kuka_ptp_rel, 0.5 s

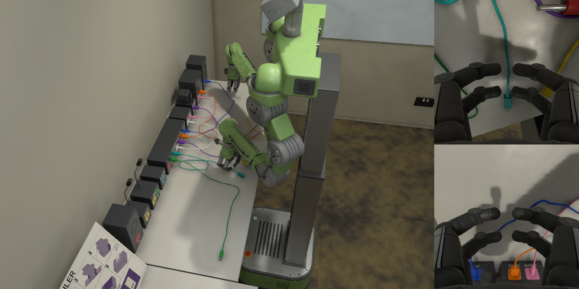R joints 50 -4 41 69 130 135 -10, 355 -522 925, 0 0 -100, -1 100 0, 14, tips 19 -15 131, 18 15 131, -18 15 131, -18 -15 131. L joints -43 -41 45 95 138 123 -120, 259 32 873, 0 0 -100, -50 -87 0, 13, tips 19 15 130, 18 -15 131, -18 -15 130, -18 15 131. Torso joints 819. Base. Camera -31 1261 2249, 20 -69 -70, -97 -24 -4

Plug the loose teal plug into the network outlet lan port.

R: PTP_REL {A1 -0.06, A2 -0.09, A3 0.07, A4 0.07, A5 -0.05, A6 0.07, A7 0.01}
R: GRIP(14.7)
L: PTP_REL {A1 -1.33, A2 -2.07, A3 -1.87, A4 2.83, A5 1.08, A6 -2.25, A7 5.25}
L: GRIP(13.5)
